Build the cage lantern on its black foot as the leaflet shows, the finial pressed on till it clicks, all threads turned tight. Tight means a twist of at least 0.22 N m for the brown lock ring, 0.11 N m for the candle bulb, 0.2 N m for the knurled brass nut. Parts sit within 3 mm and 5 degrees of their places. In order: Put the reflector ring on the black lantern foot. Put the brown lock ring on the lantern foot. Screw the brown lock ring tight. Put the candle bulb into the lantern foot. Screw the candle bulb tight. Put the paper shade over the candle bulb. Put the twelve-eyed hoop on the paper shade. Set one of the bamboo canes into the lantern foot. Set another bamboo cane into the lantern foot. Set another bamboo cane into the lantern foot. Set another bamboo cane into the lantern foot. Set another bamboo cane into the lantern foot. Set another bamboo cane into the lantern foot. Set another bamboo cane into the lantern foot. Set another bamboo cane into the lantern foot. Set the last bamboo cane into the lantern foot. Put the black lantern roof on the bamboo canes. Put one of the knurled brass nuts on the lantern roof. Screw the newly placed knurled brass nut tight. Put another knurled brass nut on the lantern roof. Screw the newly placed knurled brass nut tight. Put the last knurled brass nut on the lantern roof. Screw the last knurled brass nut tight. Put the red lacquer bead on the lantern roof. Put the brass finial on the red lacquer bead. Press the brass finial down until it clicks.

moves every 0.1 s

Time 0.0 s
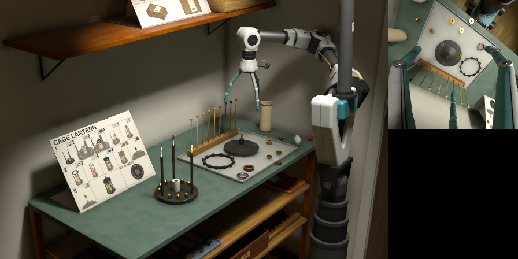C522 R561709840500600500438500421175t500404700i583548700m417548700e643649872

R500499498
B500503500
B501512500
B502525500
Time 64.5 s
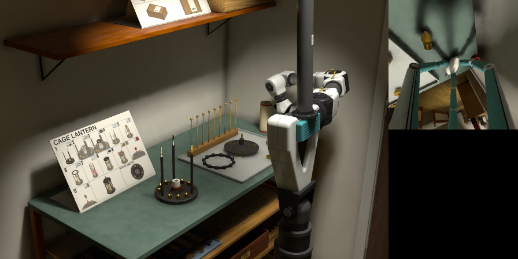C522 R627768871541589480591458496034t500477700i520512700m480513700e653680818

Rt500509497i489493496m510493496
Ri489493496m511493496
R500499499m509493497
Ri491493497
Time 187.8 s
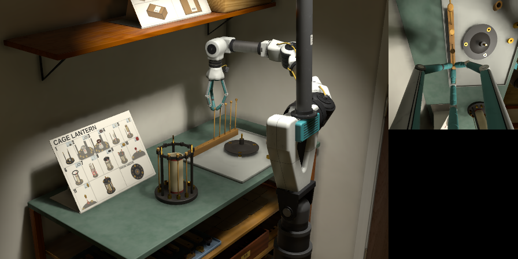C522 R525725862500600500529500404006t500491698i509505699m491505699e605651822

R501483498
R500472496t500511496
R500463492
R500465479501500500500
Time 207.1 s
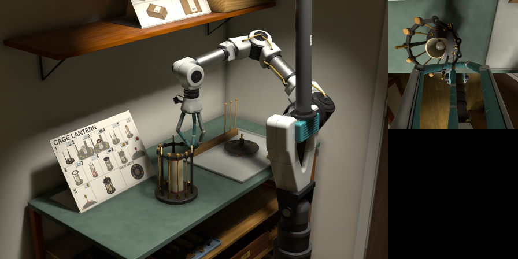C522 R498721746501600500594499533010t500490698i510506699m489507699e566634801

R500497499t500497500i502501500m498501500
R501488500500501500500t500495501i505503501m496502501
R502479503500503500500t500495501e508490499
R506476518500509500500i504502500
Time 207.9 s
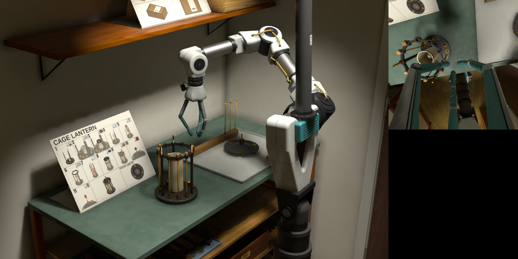C522 R502713759501600500599499514023t500482699i516509699m485509699e579632807

R524497580501537499500e551507523
R523498580501537500500e548507519
R523498579502537500500
R524499580501537500500
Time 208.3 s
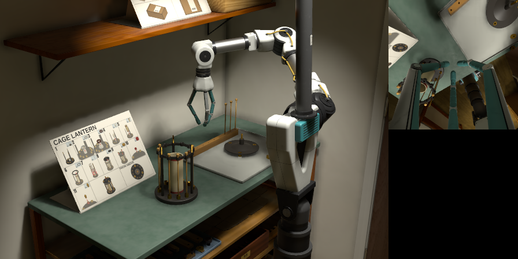C522 R511713789501600499595499467023t500482699i516509699m485509699e596634814

R524499580501537500500
R524500580501537500500e534511510
R524500580501537499500e528515510
R524501580502537499500e524521511
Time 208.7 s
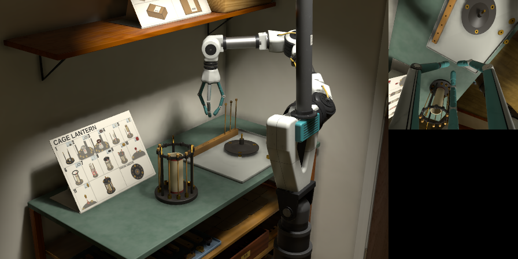C522 R519713816501600499573499431023t500482699i516509699m485509699e608638817

R524501580501538500500e518520510
R524503580501538500500
R524502580501537500500
R524503579502537500500e501517507
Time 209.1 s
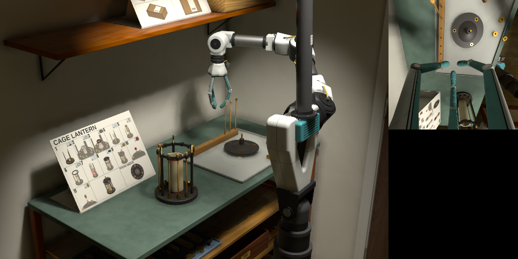C522 R527714842500600498537498407023t500482699i516509699m485509699e614644820

R524503579502537499500e495520507
R523504577501536499500e488517505
R522505572501533500500
R517513556501526500500
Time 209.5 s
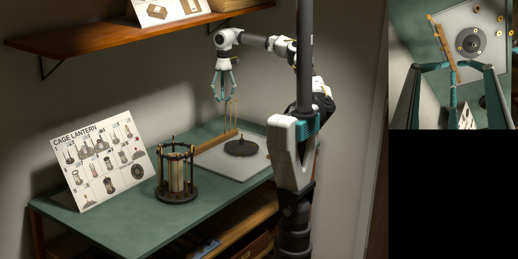C522 R535715868501600498497498400023t500482699i516509699m485509699e611649822

R512521538502518500500
R506525519502510500500
R503523507
R501514501
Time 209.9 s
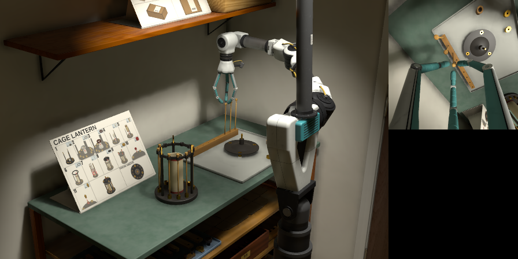C522 R538723879500600499481499402023t500482699i516509699m485509699e609653823

hold
R500501498
hold
hold
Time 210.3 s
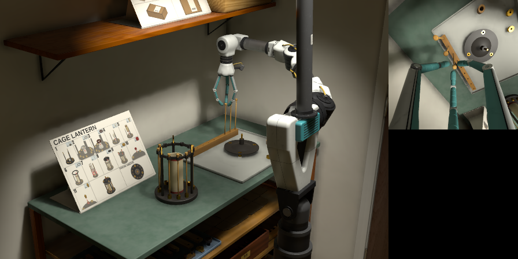C522 R538725879500600500480500402023t500482699i516509699m485509699e609654823

hold
hold
hold
R500497497
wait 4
R501499498t500504500i496498500m504498500
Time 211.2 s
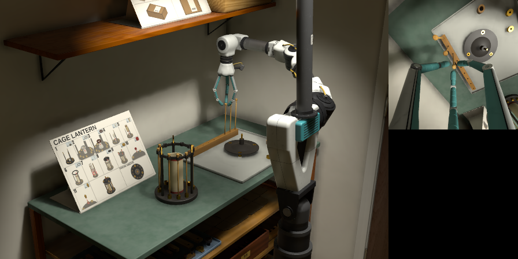C522 R538725879500600500481500402023t500482699i516509699m485509699e609654823

R501499497
Rt500504500i496498500m504498500
R501498497t500504500i496497500m504498500
Rt500504500i496497500m504498500
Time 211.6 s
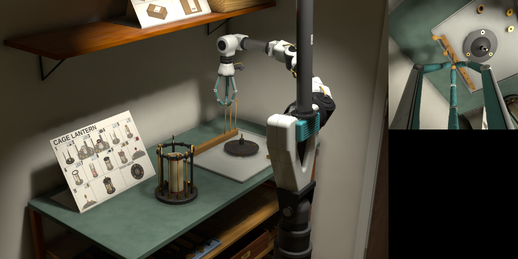C522 R539725878500600500481500402012t500487699i511506699m489506699e610654823

Rt500504500i496497500m504497500
Rt500501500i498499499m502499499
Rt500505498i492495497m508495497
Rt500511495i485492493m514492493
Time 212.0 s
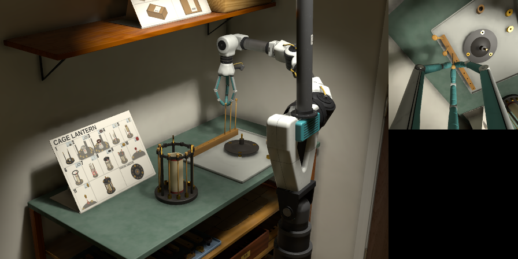C522 R539725878500600500481500402008t500489699i510505700m491505700e610654823

Rt500513495i482490492m517490492
hold
R501497498
R501488498
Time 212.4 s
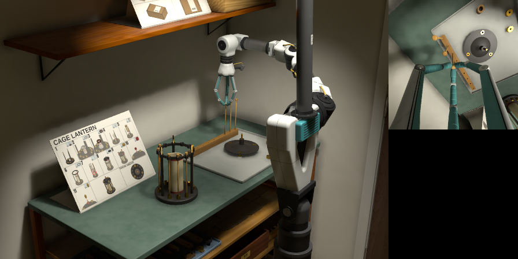C522 R539725878500600500481500402006t500490699i509505699m492505699e610654823

R501477498
R499468494
R498466488
R496473473
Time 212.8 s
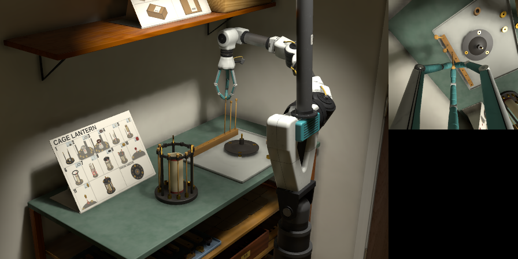C522 R538716877500600500480500402006t500490699i509505699m492505699e610651822

R494482458500500501500
R492489442e524491497
R491492432501500502500
R489492425
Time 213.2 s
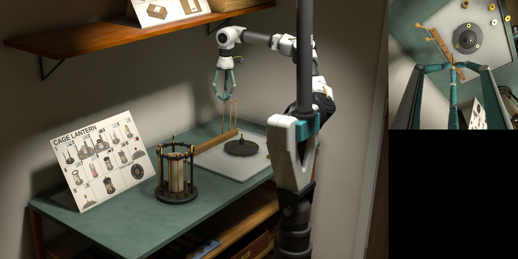C522 R535712859499600501481501402006t500490699i509505699m492505699e617647821

R489492423500500502500
R488491422500500502500
R487490423500501502500
R485487423500501502500e498487495
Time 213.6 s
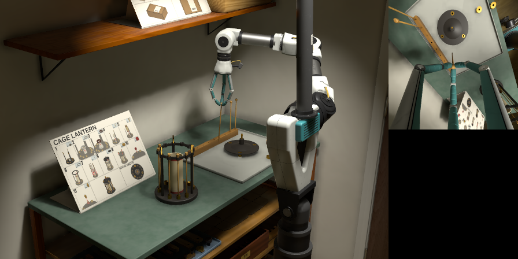C522 R531709834496600502480502402006t500490699i509505699m492505699e621644820

R482484425500500502500i484489492m516491493
R479479426500500502500
R476476429500500502500
R474472431500500502500
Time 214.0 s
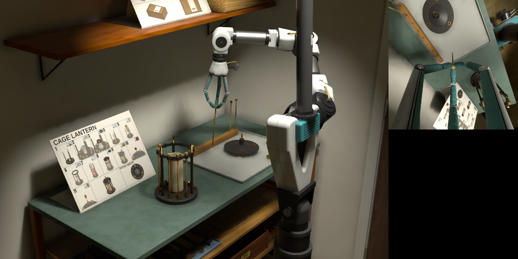C522 R523703810494600503480502402006t500490699i509505699m492505699e616638818

R471470434500500502500e470474486
R469466437501500503500
R466462440
R464459443501500503500
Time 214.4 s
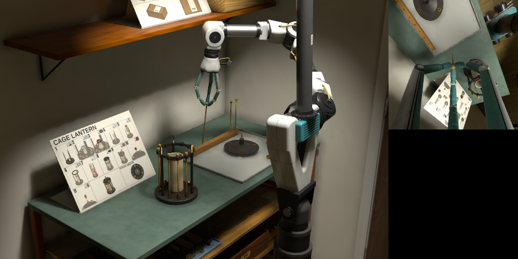C522 R514694793492600505480503402006t500490699i509505699m492505699e605628812

R462457446
R461455448500500502500
R461455449500500502500e460473466
R460455450501501502500e461474463
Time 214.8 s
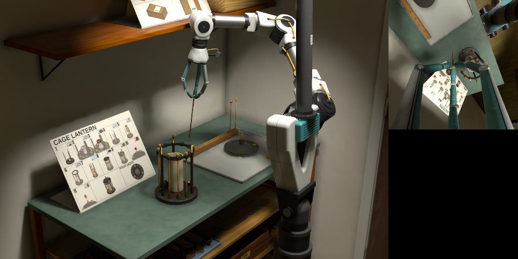C522 R499678774490599505479503402006t500490699i509505699m492505699e590619802

R460455450501500503500
R459457448501500503500
R460465449501500503500
R465488455
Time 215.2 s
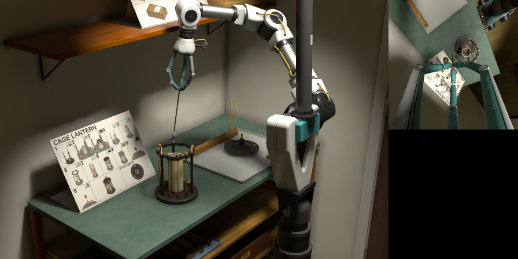C522 R485665758487599506479503402006t500490699i509504699m492505699e576611788

R472512464
R483527478
R491529489
R498520496
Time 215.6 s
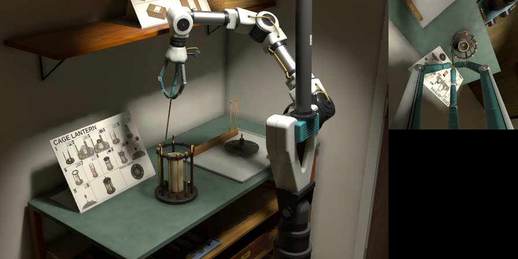C522 R478672751487599507479504402006t500490699i509504699m492505699e569612784

R501510497500500501500
hold
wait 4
R500499499
hold
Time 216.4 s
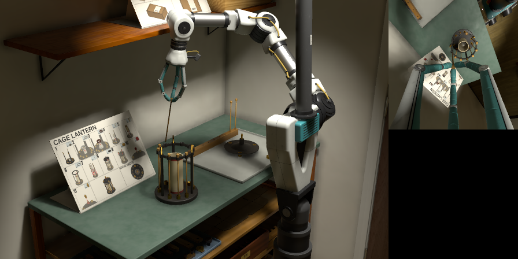C522 R479674751486599507479503402006t500490699i509504699m492505699e569613785

hold
R500500499501500500500
R500501498502501501500
R500504498i483491493
R499508498
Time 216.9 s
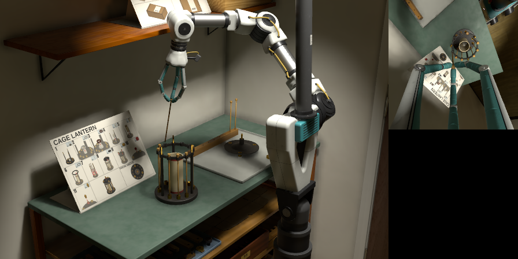C522 R478675751485599508478505403006t500490699i509505699m492505699e569613784

R499511499
R499512500
R499508499
hold
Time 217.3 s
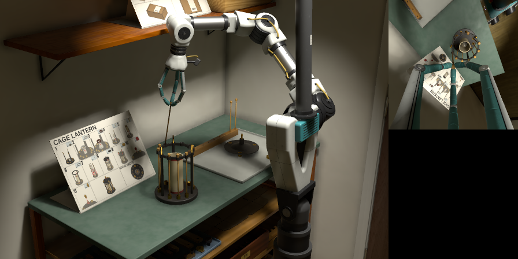C522 R478679752485599508478505403006t500490699i508505699m492505699e568614785

R500500498
hold
Ri484489492
hold
R500504499
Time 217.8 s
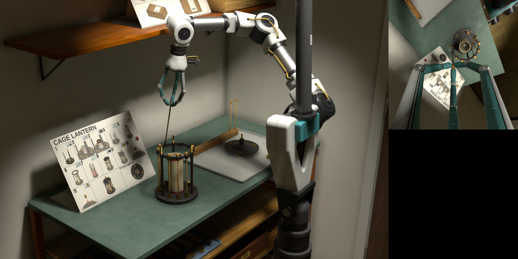C522 R478679752485599508478505403006t500490699i509505699m492505699e568614785

R498513500
R496526501e495508505
R494537502500500499500
R493542503499500498500
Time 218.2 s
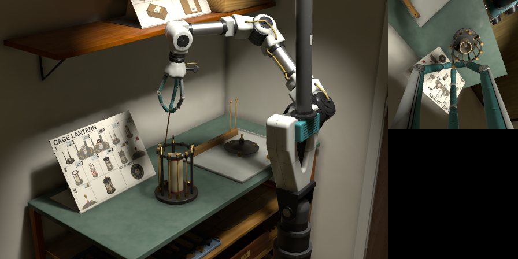C522 R477686752486599508478505403006t500490699i509505699m492505699e567616787

R493542504499500497500
R492539504498500496500
R491537504497500495500
R491536504496500494500
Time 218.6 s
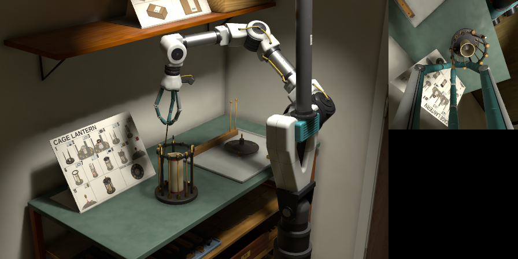C522 R475699754490599506478504403006t500490699i509505699m492505699e562622789

R490536505495500493500
R491535505495500493500
R492532505496500494500
R494528503497500496500
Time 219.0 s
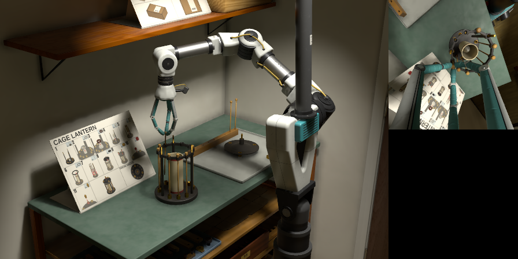C522 R472712756498600500478500402006t500490699i509505699m492505699e556631790

R497523501
R499520499
R500518498
R501514498
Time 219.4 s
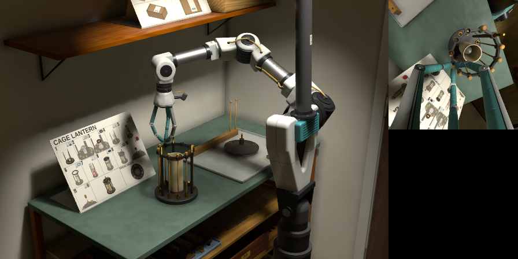C522 R471719756499600499478499402006t500490699i509505699m492505699e554635791

hold
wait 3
R500499499t500506498i491495497m508495497
R500498499t500499500i500500501m500500501
Ri501500500m499500500
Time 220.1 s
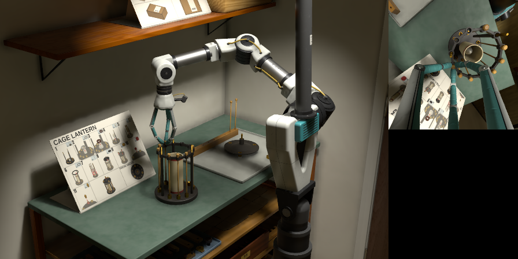C522 R471721756499600499478499402008t500489699i510505700m491505700e553636792

Rt500499500i501501500m499501500
Rt500498500i501501499m499501499
R500497498i502501499m498501499
R501488499500499500500t500495500i505503500m495503500
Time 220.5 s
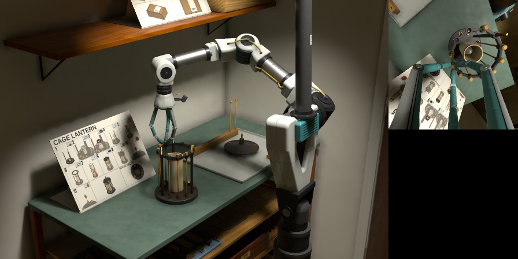C522 R471720756499600499478499402014t500486699i512506699m489507699e553636792

R502478502500498500500m495503500
R508470513500492500500
R516468528500485500500t500499500m498501500
R526476547500476500500e534495526
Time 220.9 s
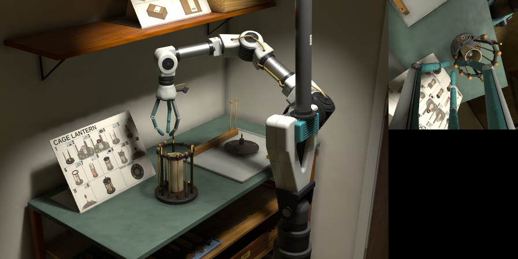C522 R473713760499600499485499401022t500483699i516509699m485509699e557633793

R535487561500469500500t500499501e543502535
R539496569501465500500e547511540
R541499572501463500500e548517540
R541501573501462500500e548518536
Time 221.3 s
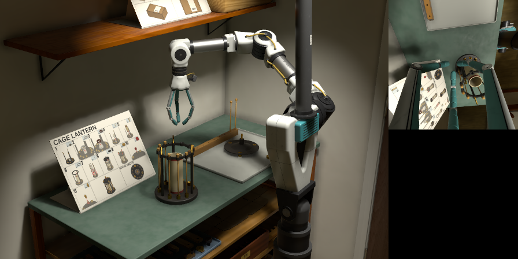C522 R485710781499600499522499402023t500482700i516509699m484509699e572635805

R541501573501462500500e548516531
R541501572501462500500
R541501572501462500500
R541502572501462500500
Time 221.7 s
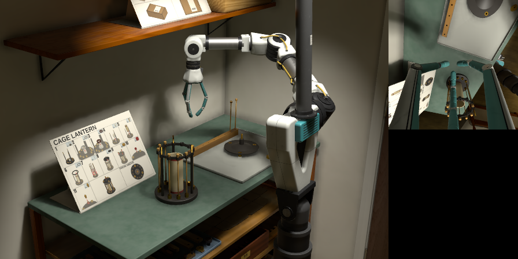C522 R499711806499600499561499421023t500482700i516509699m484509699e589641815

R540502572501462500500
R540502572501462500500
R541502572501462500500e533516512
R541503572501462500500e530513509
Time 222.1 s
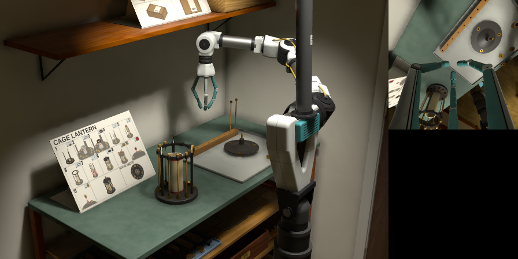C522 R514712833499600499591500458023t500482700i516509699m484509699e602647820

R542503572501461500500
R542504572501461500500
R542504572501461500500
R542504571501462500500
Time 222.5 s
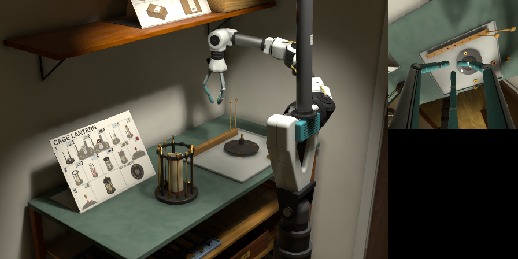C522 R528714857500600498600500500023t500482700i516509699m484509699e610651822

R541504570502462500500
R540505568502463500500
R537506563502466500500
R529514550501473500500
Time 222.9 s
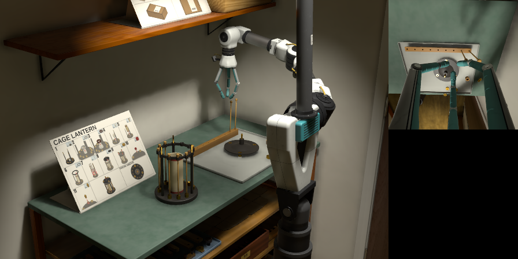C522 R542716880500600499592501539023t500482700i516509699m484509699e611655824

R520521534501481500500
R511525517501489500500
R505523506
R502515500
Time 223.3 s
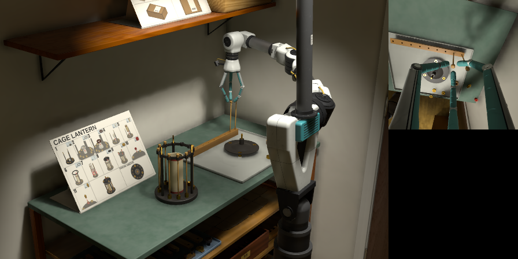C522 R546724887500600499586501551023t500482700i516509699m484509699e610659824

hold
hold
hold
hold
R501499497t500506500i496498500m503498501
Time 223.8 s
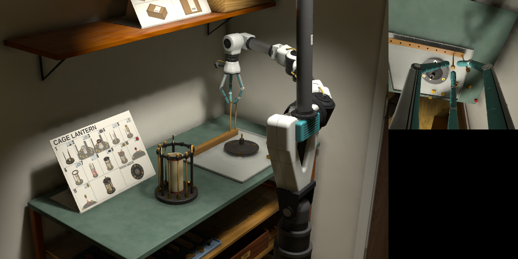C522 R546725887500600500586501551023t500482700i516509699m484509699e611660825

R501499496
Rt500506500i496498500m504497500
Rt500506500i496498500m505497500
Rt500506500i496498500m505497500
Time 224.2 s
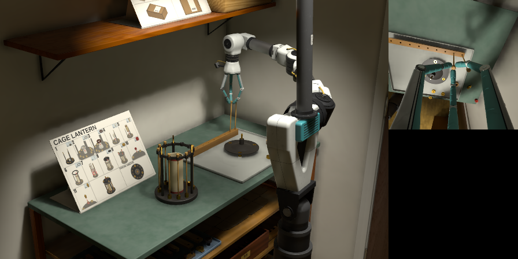C522 R546725886500600500586500551011t500490700i511506700m489506700e612660825

R500498498t500506500i496497500m505497500
Rt500504498i495497498m505497498
Rt500508496i489493495m512493494
Rt500513494i483490492m518490491
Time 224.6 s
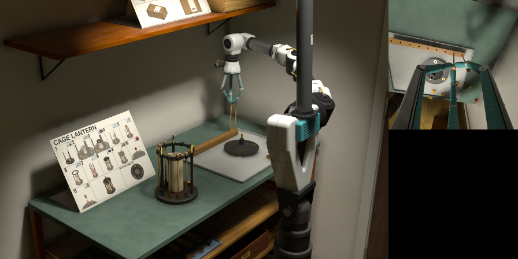C522 R546725886500600500586501551007t500492700i510506700m490506700e611660825

Rt500514494i482490492
hold
R500496498m518490492
R500487498t500512495i483490492
R500476497e493489497
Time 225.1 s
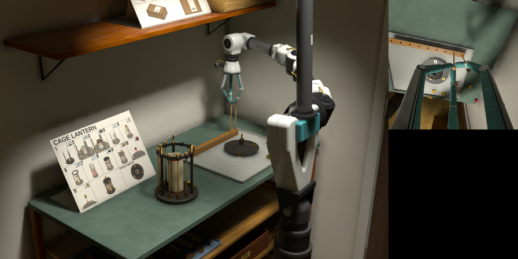C522 R546725886500600500586500551006t500493699i509506699m491505699e611659825

R500464492
R500459484
R498467466
R496480448500500499500
